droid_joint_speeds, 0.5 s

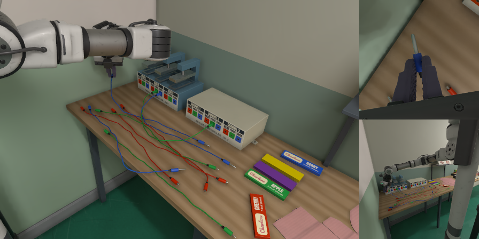R joints 11 81 -101 95 66 -64 43, 707 373 118, 24 26 -94, 74 -67 0, 10. Torso joints 681. Base. Camera 152 -550 631, 61 55 -58, 70 -71 6

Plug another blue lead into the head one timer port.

[0.02, -0.06, -0.02, -0.11, -0.18, -0.14, 0.63, 1.00, -0.001, 0.000, 0.000, 0.000]
